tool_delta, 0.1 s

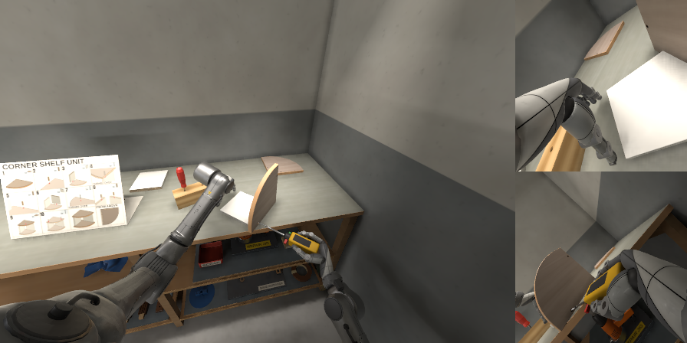R 157 595 425, -83 1 55, 54 -14 83, 35, tips 14 22 133, 27 73 135, 8 74 135, -11 71 131. L -150 562 647, -11 99 9, -40 4 -92, 104, tips 9 10 133, 25 -112 135, 6 -113 135, -11 -113 131. Base. Head 20 33. Camera 610, 0 55 84, 100 0 0

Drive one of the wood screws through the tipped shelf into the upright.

R500500505500500500485t496546481i495471488m498482493r501493498 L500500500t500500500m500500500 B500500500
